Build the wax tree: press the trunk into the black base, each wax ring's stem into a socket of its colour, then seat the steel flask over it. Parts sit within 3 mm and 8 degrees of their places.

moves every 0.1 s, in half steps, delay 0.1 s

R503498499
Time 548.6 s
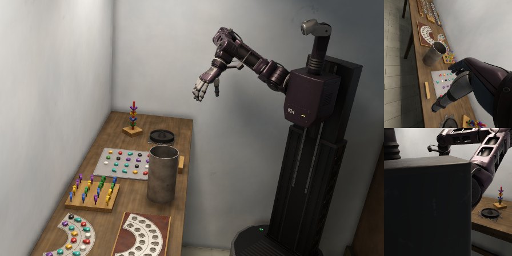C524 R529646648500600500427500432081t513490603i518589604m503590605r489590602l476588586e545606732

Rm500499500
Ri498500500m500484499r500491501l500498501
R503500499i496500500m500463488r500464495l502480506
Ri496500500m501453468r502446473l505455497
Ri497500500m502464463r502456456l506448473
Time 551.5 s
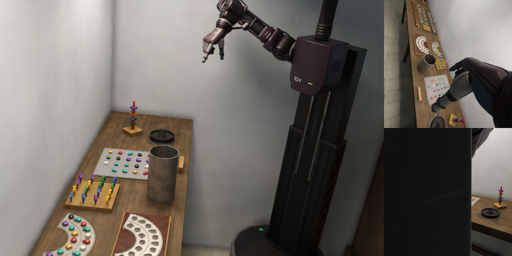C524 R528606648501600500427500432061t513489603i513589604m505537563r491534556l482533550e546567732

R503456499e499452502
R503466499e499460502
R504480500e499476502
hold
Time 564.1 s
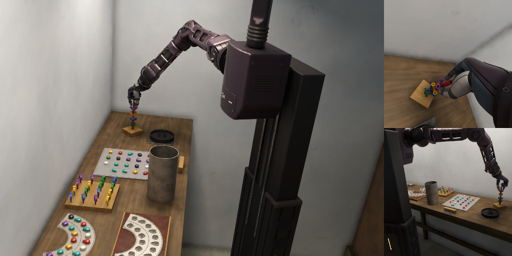C524 R448690717500600500429500570012t513522605i513556605m505537563r492534555l482533550e508595690

hold
hold
hold
Rt500506500i500495500
hold
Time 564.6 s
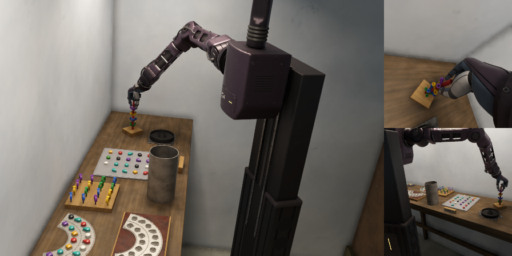C524 R448690717500600500429500570012t513522605i513556605m505537563r492534555l482533550e509596690

Rt500506500i500495500
Rt500506500i501495500
Rt500506499i501495500
Rt499506499i500496500
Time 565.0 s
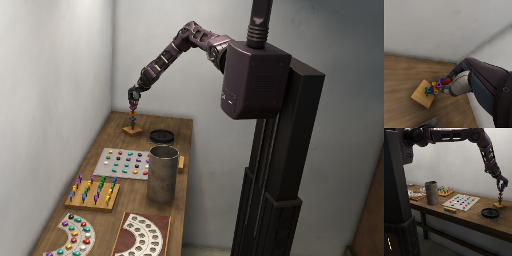C524 R448690717500600500429500570004t513528605i513551606m505537563r492534555l482533550e509596690

Rt500506499i500500499
Rt500505498i500494498m500500499l501500499
R501492498i501493498m500500497r500500498l501500498
R501480498
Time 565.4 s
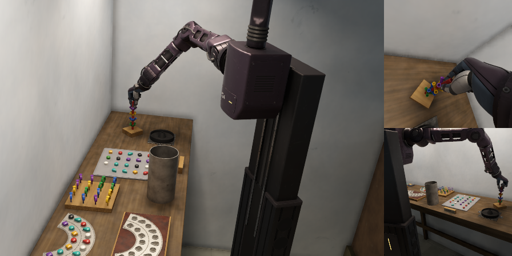C524 R448690717500600500429500570000t513531605i513550606m505537562r492534555l482533550e509596690

R502466497m500500497r500500497l500500498
R502452497i501495499m500500497l500500498
R502450497
R502458497
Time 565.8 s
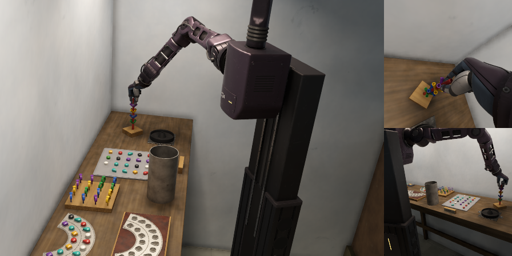C524 R448684717500600500429500570000t513530604i513549606m505537558r492534552l482533547e507587689

R504472498
Rt501506499r500501499l500501499
hold
R502498497
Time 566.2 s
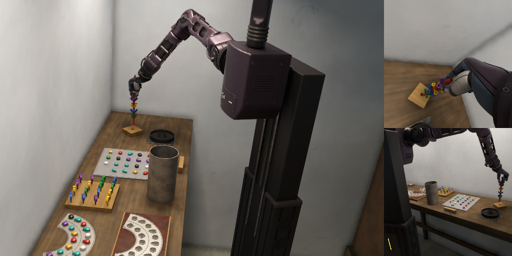C524 R448679717500600500429500570000t513530605i514549606m505537558r492534551l482533546e506583688

hold
R501498498503498499500
R498496503506496497500
R495494509512494495500
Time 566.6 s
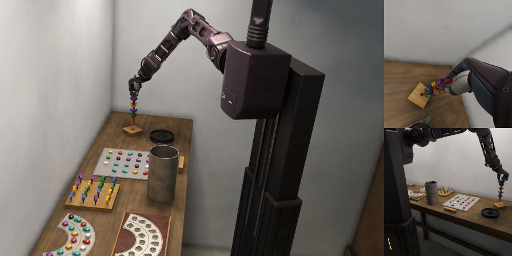C524 R448679717500600501428500570000t513530605i514549606m505537558r492534551l482534546e506583688

R490490517521490491500
R486488524529486489500
R484486528535484487500
R483486530536482488500
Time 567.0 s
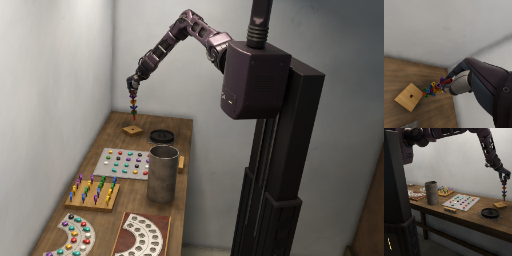C524 R446677722507598518422494563000t513530605i514549606m505537558r492534551l482534546e504585687

R483486530537482487500e490518497
R483486530537482487500
R483484527537482487500
R482486524537482487500
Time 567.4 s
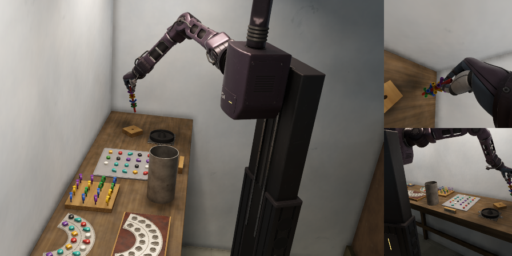C524 R442674729512590542415487551000t513530605i514549606m505537558r492534551l482534546e503588687

R481486521537482484500
R479488513532482484500e487524495
R475488488521484482500e472504484
R471492458507486483500e461486476
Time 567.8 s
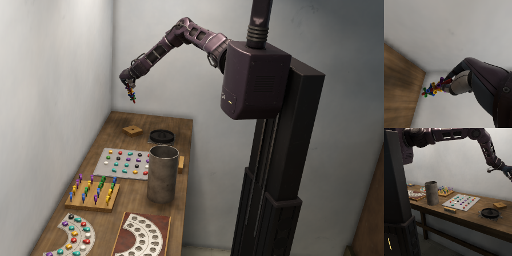C524 R438672732515578561408488538000t513530605i514549606m505537558r492534551l482534546e500592686

R477496434486494488500e468478480
R488502424469504494500e483474486
R498506423459512500500e495476493
R500508427458514501500
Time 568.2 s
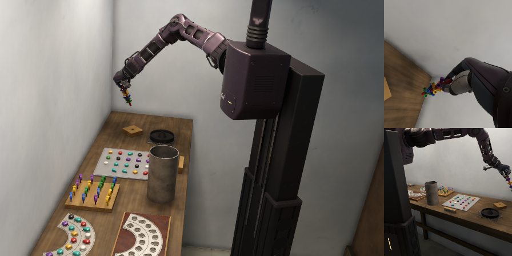C524 R435672721519583552407497538000t513530605i514549606m505537558r492534551l482534546e496588683

R504508429458512501500
R507508431458510501500
R520510433457508503500
R531510437457506503500e528490516
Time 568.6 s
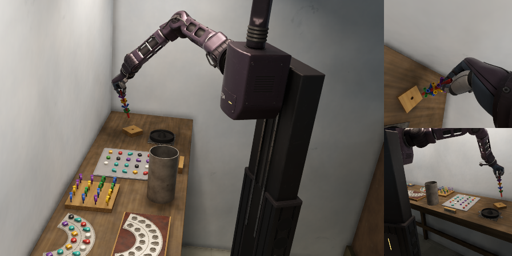C524 R435675707521594526411508544000t513530605i514549606m505537558r492534551l482534546e497585683

R555510448459498507500e533466511
R574506462462492511500
R588502483473486512500
R591498501484484512500
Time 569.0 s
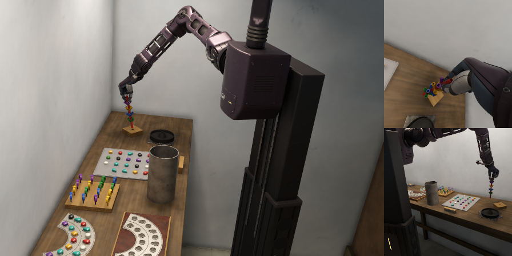C524 R447677697514599499408513538000t513530605i514549606m505537558r492534551l482534546e506578686

R591498514494482510500
R587498521497480510500
R583498524499480511500
R586498526500478512500
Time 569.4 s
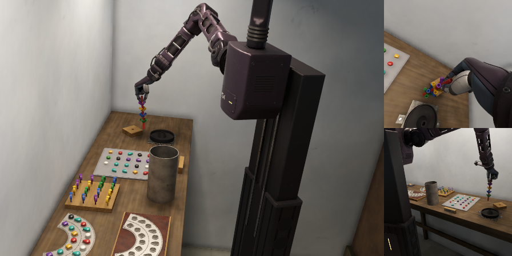C524 R461676700507600497404508527000t513530605i514549606m505537558r492534551l482534546e518577691

R592498529502478513500
R595502531502478513500
R590510528502478513500
R567522520500482509500
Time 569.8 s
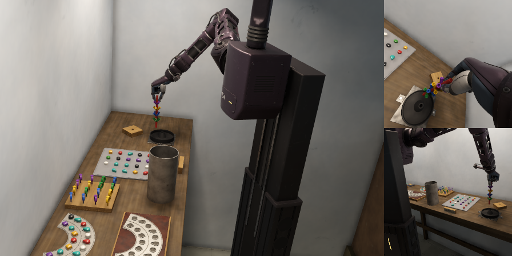C524 R478676706499600499401499513000t513530605i514549606m505537558r492534551l482534546e540580694

R538532510500490504500
R512526502
R499514497
R498502496500500500500
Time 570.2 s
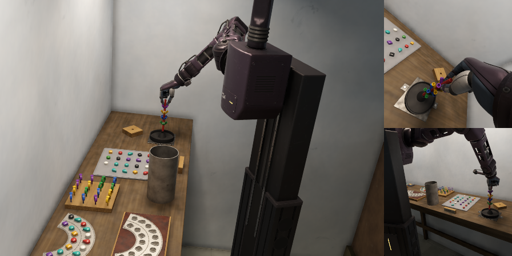C524 R485681708495600498400495507000t513530605i514549606m505537558r492534551l482534546e551588695

hold
hold
hold
hold
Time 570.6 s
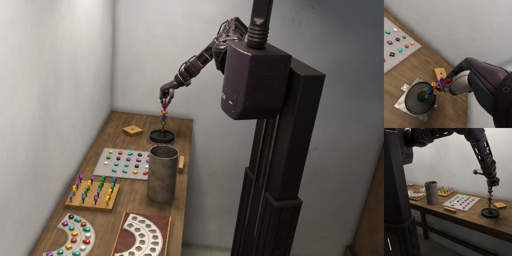C524 R485681708495600498400495507000t513530605i514549606m505537558r492534551l482534546e551588695

hold
hold
R497498498
hold
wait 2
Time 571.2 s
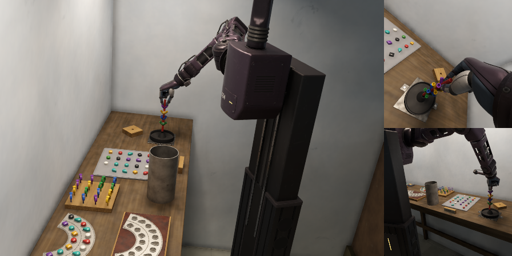C524 R485681708495600498400495507000t513530605i514549606m505537558r492534551l482534546e551588695

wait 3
R497502501501498498500
R498504503
R498508503
R499508502
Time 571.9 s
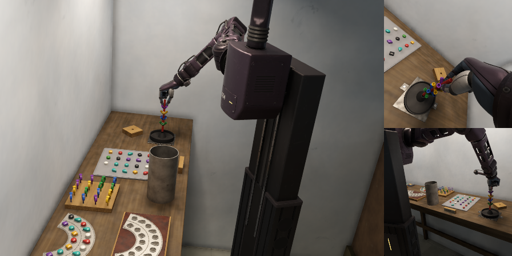C524 R485682709496600498400496506000t513530605i514549606m505537558r492534551l482534546e550588695

R498508499
R499508497
R498512496
R498514496
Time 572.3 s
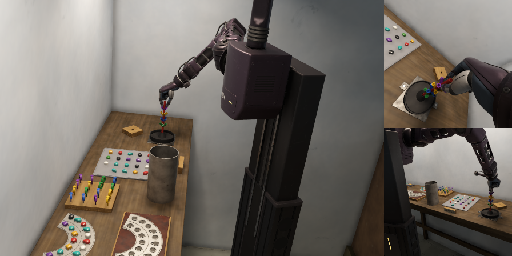C524 R485684709496600498400496506000t513530605i514549606m505537558r492534551l482534546e550590695

R499510497
R499504497
hold
hold
hold
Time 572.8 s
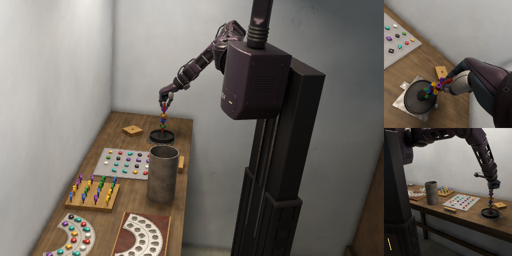C524 R484685709496600498400496506000t513530605i514549606m505537558r492534551l482534546e549592695

R499508497
R499516497
R499522497
R499522497
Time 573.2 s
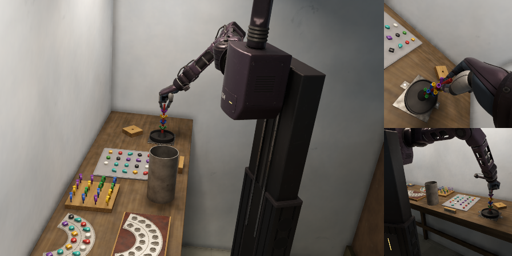C524 R484687709496600498400496506000t513530605i514549606m505537558r492534551l482534546e549593695

R499522497
R499528497t500503499i500494498
Rt500504499
hold
